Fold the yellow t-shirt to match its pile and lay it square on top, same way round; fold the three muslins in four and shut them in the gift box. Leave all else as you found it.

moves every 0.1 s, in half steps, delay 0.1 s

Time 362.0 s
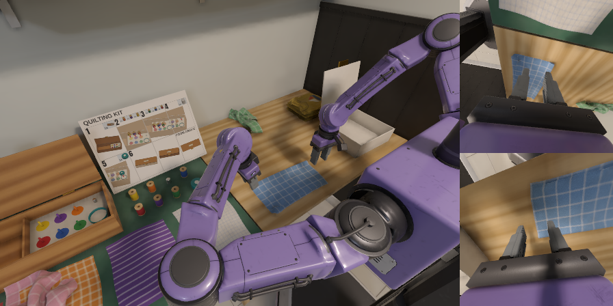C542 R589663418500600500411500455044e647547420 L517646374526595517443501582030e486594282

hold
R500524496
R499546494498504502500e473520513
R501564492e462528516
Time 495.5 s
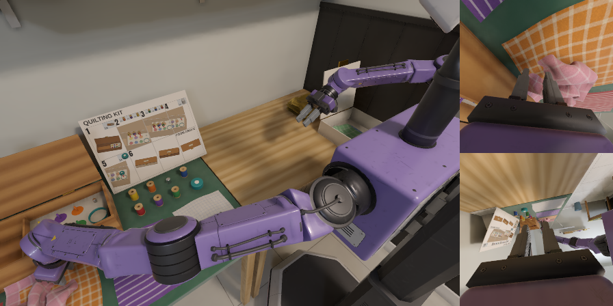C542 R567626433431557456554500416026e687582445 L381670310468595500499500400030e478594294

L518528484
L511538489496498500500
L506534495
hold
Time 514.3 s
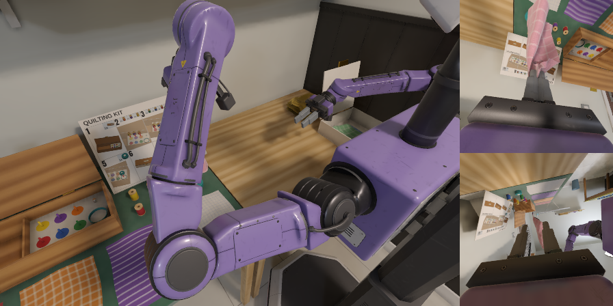C542 R565626431422535448556500417026e689590445 L473569368465584541423499437003e482583286

R498498498496500504500 L561500546491530495500
R498498498497500506500 L561500546493530495500
R500498498497500506500 L559500544493530495500
R500500498497500506500 L559500544491528495500
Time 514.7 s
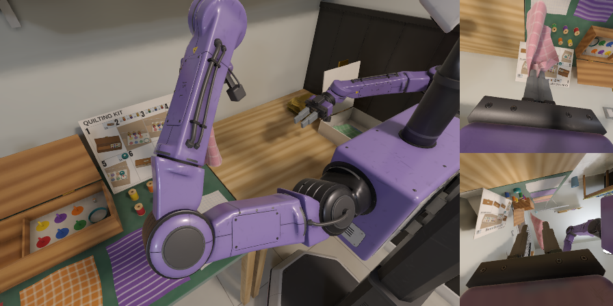C542 R565625431422532447556500417026e688591445 L483569375474587542414499450003e481578291

R500500500496500504500 L559500544491528495500
R498500500496500504500 L559500544491528495500
R498498500496500504500 L561500544493528495500
R498500498496500504500 L563500544493530495500
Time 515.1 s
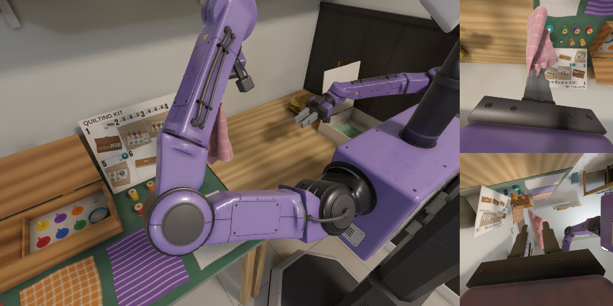C542 R564625431421529446556500417026e689592445 L492569382483590541407499463003e481573296

R498498498496500504500 L563500544494528497500
R498498498497500506500 L565500543492528497500e501472548
R498498498497498506500 L565500543492526499500
R498500498497498506500 L567500545492526499500
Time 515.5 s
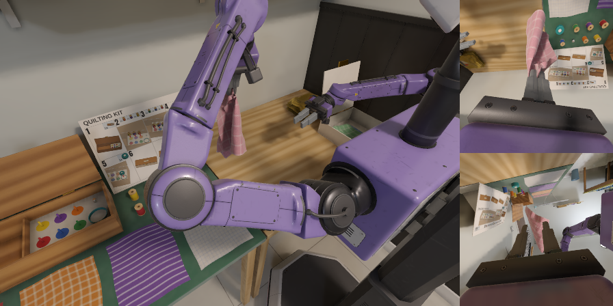C542 R564625431420526445557500418026e688593445 L502569389491591539402500478003e482568302

R498500498496500504500 L567498545494526499500
R498500498496500504500 L567500545494526499500
R500498498496500504500 L569500545494526499500
R500500500496500504500 L569500545492526499500e513474561
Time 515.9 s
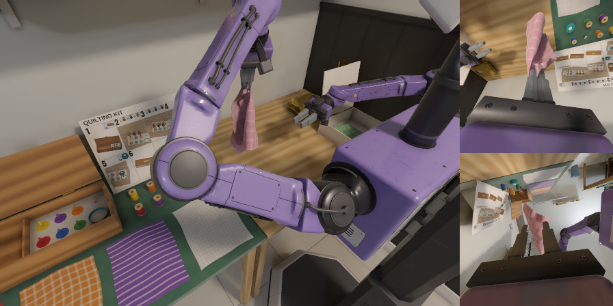C542 R564625430420522445557500418026e688594446 L512569396496593536400499492003e483563311

R500498500497500506500 L571500545492526499500e515476565
R498500500497500506500 L571500545492526499500e517476567
R498500498496500504500 L569500543494524499500e519478562
L552500531496518498500
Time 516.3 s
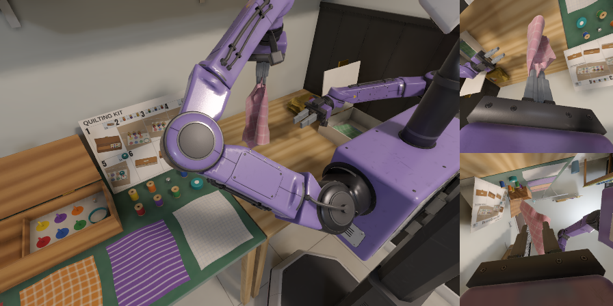C542 R563625430419519444557500418026e688595446 L523569403502595532400500506003e485558321

R500498498498500502500
hold
hold
hold
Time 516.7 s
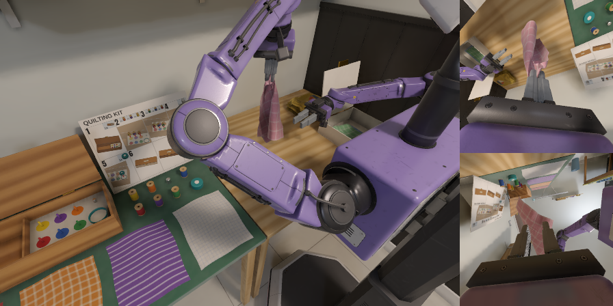C542 R563625430419517444557500418026e688596446 L529569406504595530401500512003e487556326

hold
hold
hold
hold
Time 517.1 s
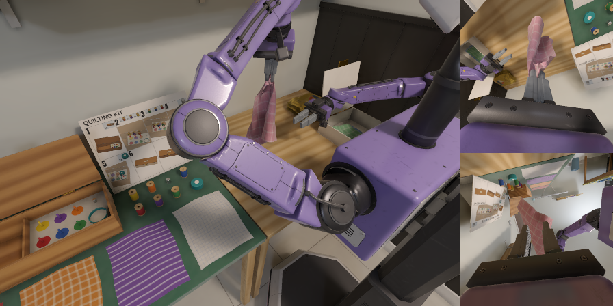C542 R563625430419517444557500418026e688596446 L529569406504595531401500512003e487556326

hold
hold
hold
hold
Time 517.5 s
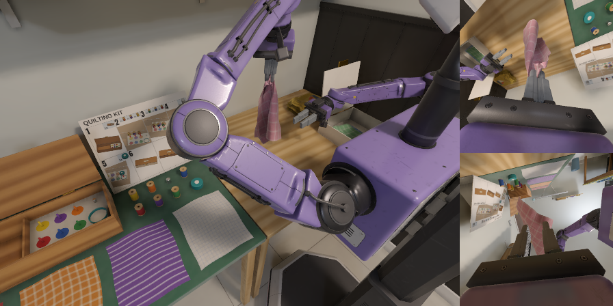C542 R563625430419517444557500418026e688596446 L528569406504595531401500512003e487556326

hold
hold
hold
hold
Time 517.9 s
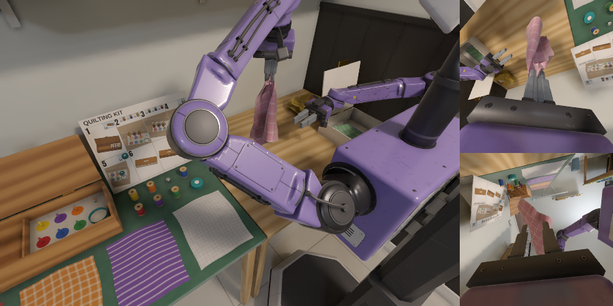C542 R563625430419517444557500418026e688596446 L528569406504595531401500512003e487556326

hold
hold
hold
hold
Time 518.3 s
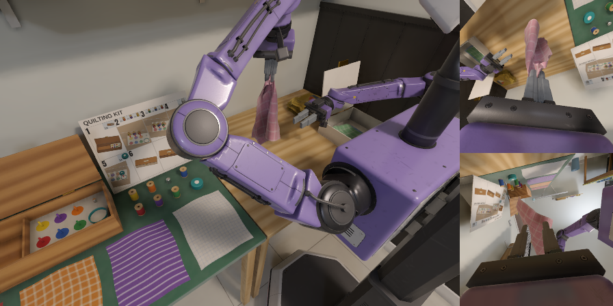C542 R563625430419517444557500418026e688596446 L528569406504595531401500512003e487556326

hold
hold
hold
hold
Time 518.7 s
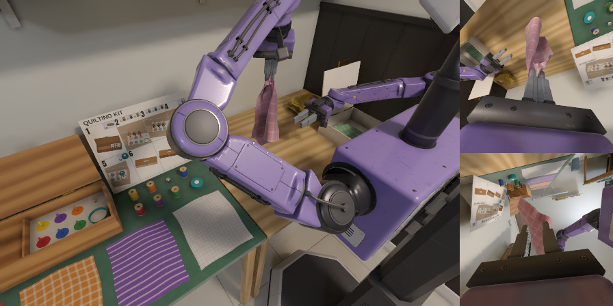C542 R563625430419517444557500418026e688596446 L528569406504595531401500512003e487556326

hold
hold
hold
hold
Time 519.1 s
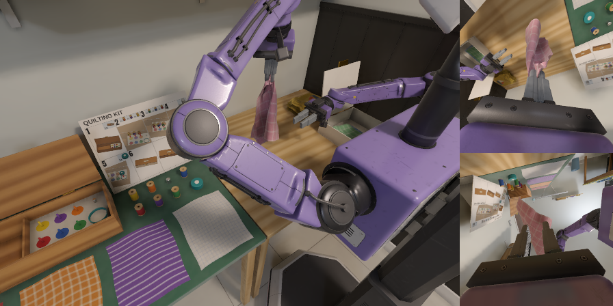C542 R563625430419517444557500418026e688596446 L528569406504595531401500512003e487556326

hold
hold
hold
hold
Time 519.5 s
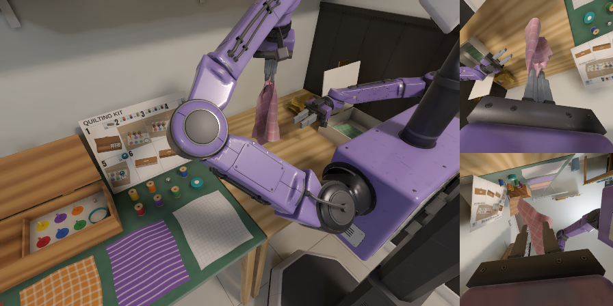C542 R563625430419517444557500418026e688596446 L528569406504595531401500512003e487556326

hold
hold
hold
hold
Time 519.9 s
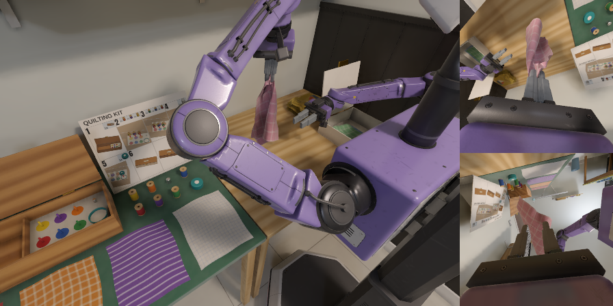C542 R563625430419517444557500418026e688596446 L528569406504595531401500512003e487556326

hold
hold
hold
hold
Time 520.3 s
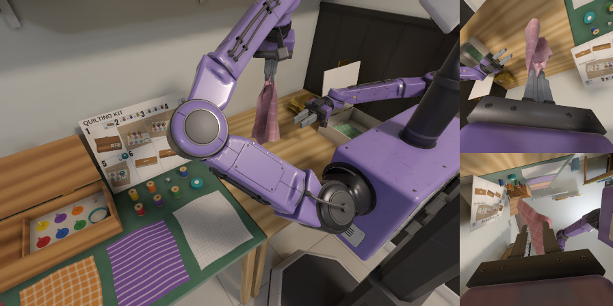C542 R563625430419517444557500418026e688596446 L528569406504595531401500512003e487556326

hold
hold
hold
hold
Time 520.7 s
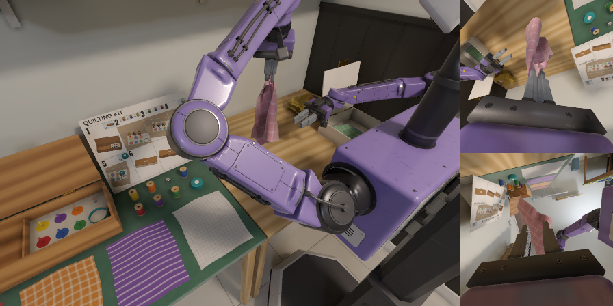C542 R563625430419517444557500418026e688596446 L528569406504595531401500512003e487556326

hold
hold
hold
hold
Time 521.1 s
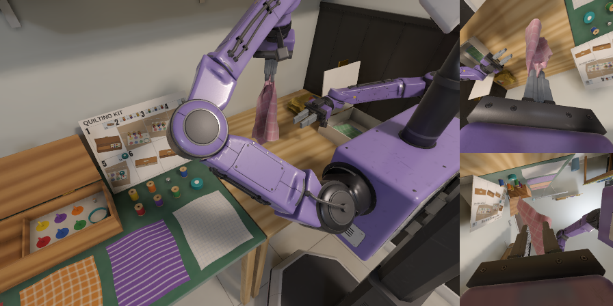C542 R563625430419517444557500418026e688596446 L528569406504595531401500512003e487556326

hold
hold
hold
hold
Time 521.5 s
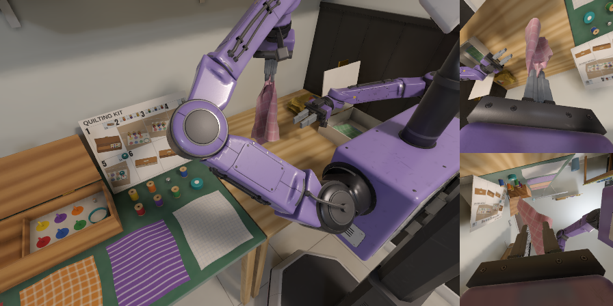C542 R563625430419517444557500418026e688596446 L528569406504595531401500512003e487556326

R492498497498500502504 L504490500500492500500
R483496494497502506500 L506480499500484500500
R477494490495502509500 L510472499500478502500
R475492491493504509500 L510470499500474502500
R475492491493504509500 L512470499500474502500
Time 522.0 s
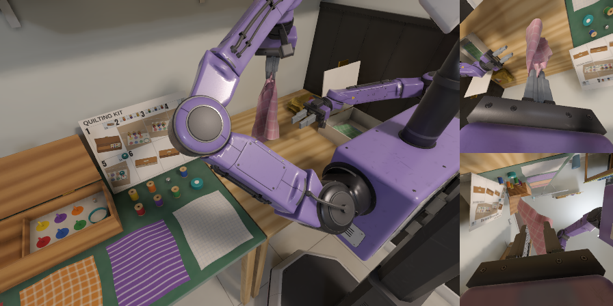C542 R561624429418515444556500417030e687596447 L529567406502595531400500505003e489554326

R473492491493504511500 L512468499500472500500
R473492491495504511500 L512468499502472500500
R473492489495504511500 L512468499502472500500
R473492491495506511500 L512470499500474500500e526472503
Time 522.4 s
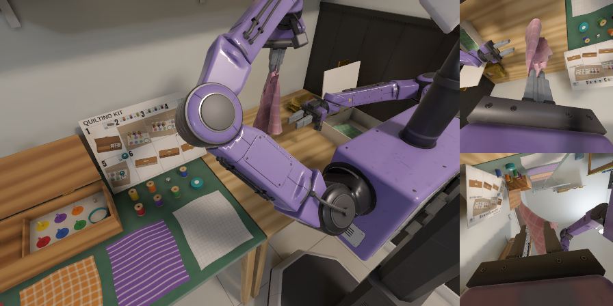C542 R557623428417508445555500417030e684599448 L531562406497595531400500491003e493548326

R475492489493504511500 L512470499500474500500
R475492491493504511500 L510470499500474500500
R475492491493504509500 L510470499500472500500
R473490491495506509500 L510470499500472500500
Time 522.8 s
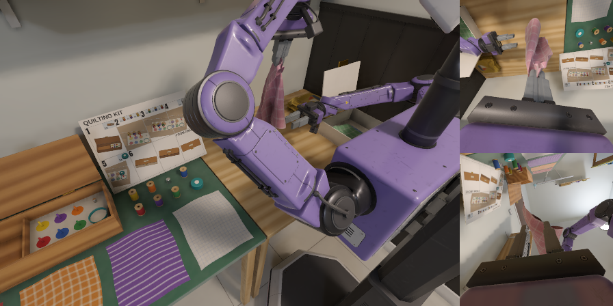C542 R553622426415501447553501415030e680602450 L533557406492595530403500475003e499543326

R473492491495506509500 L512468497500472500500
R473492491495504511500 L512470499500472500500
R475492491493504511500 L512468499502472500500
R475492491493504511500 L512470499500474500500
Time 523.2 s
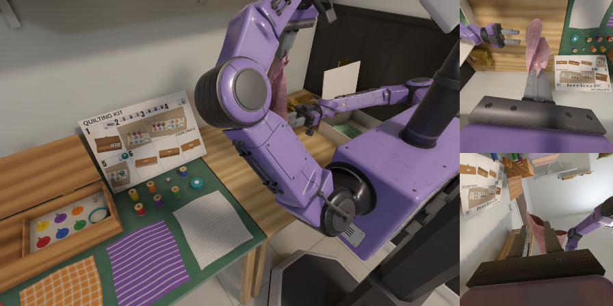C542 R549621425414496449551501414030e678604450 L534552405488595528408500462003e503539326

R475492489493504511500 L512468499502474500500e536476502
R475492489493504511500 L512470497500474500500
R473490491493504511500 L512470497500472500500
R473492491493504509500 L510470497500472500500
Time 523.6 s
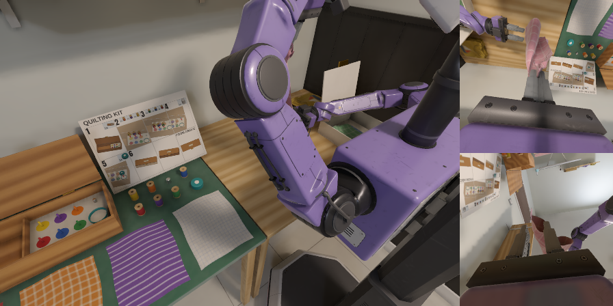C542 R545619423413489451549501413030e675609451 L536547405484595527414500449003e509535326

R475492493495504509500 L510470499500474500500
R483494494497504506500 L508478499500480500500
hold
hold
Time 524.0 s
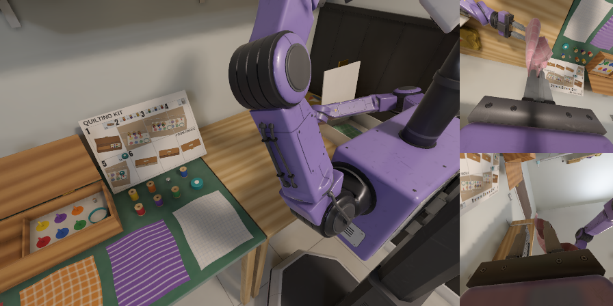C542 R541618422413483453547500412030e671613451 L538543405481595524422500437003e516531326

hold
hold
hold
hold
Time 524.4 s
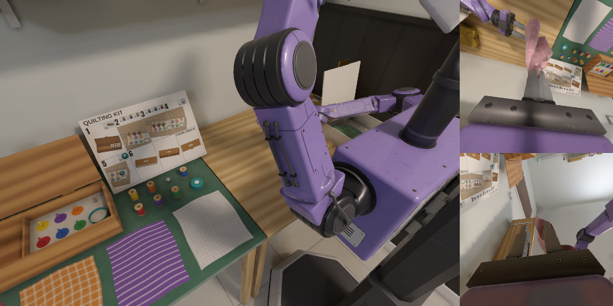C542 R540618422413483454547500412030e671614451 L538542405480595524424500436003e517531326

hold
hold
hold
R496500498
R483498490
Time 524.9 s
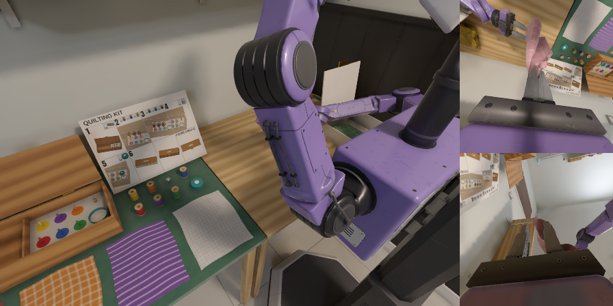C542 R541618422413483454547500412030e671614451 L538542405480595524424500436003e517531326

R466494482
R451492473
R444490470
R445490472
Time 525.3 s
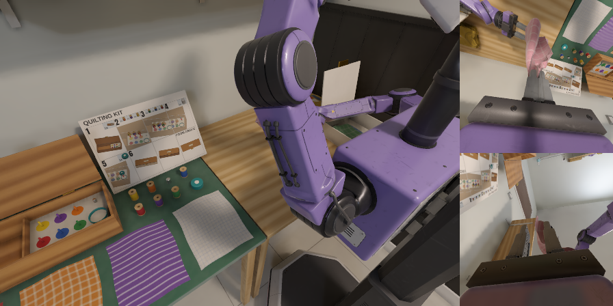C542 R537617420413483454547500412030e667615452 L538542405480595523424500436003e517531326

R449490473
R455492475
R459494478
R466494480
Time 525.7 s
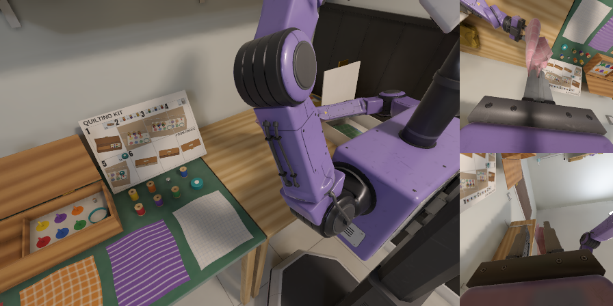C542 R528616415413483454547500412030e659617453 L538542405480595524424500436003e517531326

R470494485
R481496490
hold
hold
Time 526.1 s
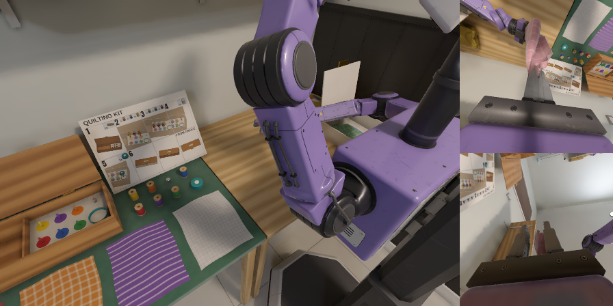C542 R523615413413483454547500412030e653619453 L538542405480595524424500436003e517531326

hold
R504500500500500500494
R506500499
R506500499500500500494
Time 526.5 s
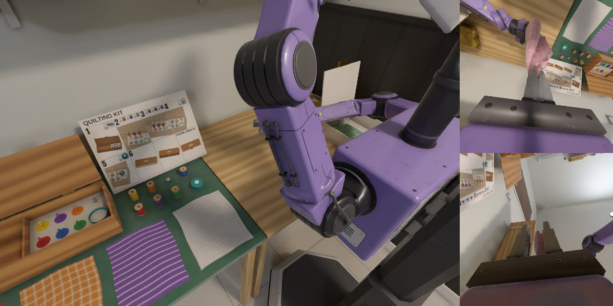C542 R523615412413483454547500412024e653619453 L538542405480595524423500436003e517531326

hold
R502500500500500500494
R500500500
R500500500500500500496
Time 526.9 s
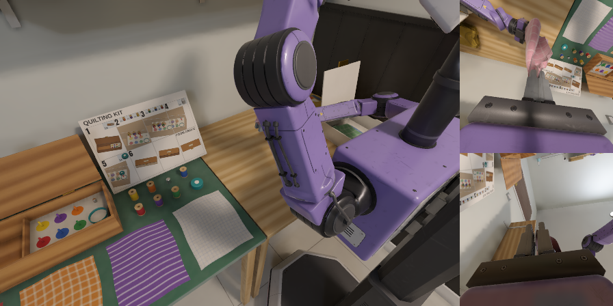C542 R524615412413483454547500412012e654619453 L538542405480595524424500436003e517531326

hold
R500500500500500500497
hold
hold
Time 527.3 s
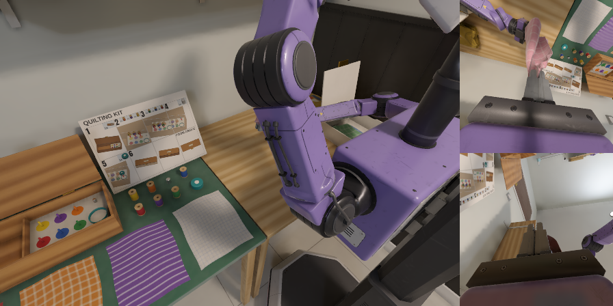C542 R524615412413483454547500412005e654619453 L538542405480595524424500436003e517531326

hold
hold
R500500500500500500504
hold
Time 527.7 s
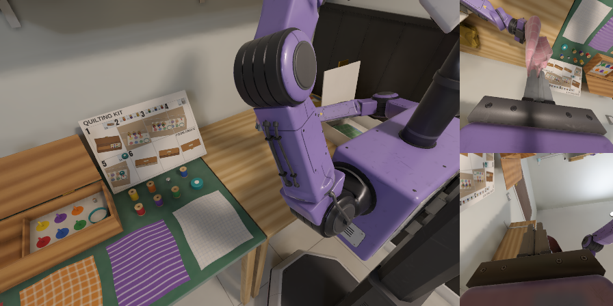C542 R523615413413483454547500412005e654619453 L538542405480595524424500436003e517531326

hold
hold
hold
hold
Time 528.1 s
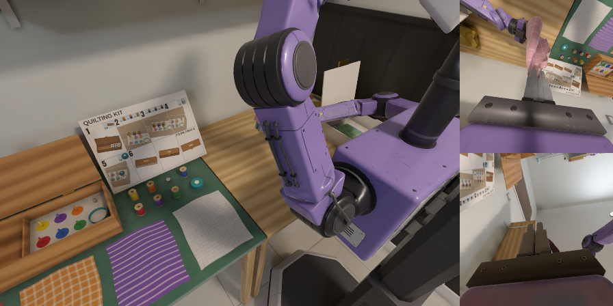C542 R523615413413483454547500412006e654619453 L538542405480595524424500436003e517531326

hold
hold
hold
hold
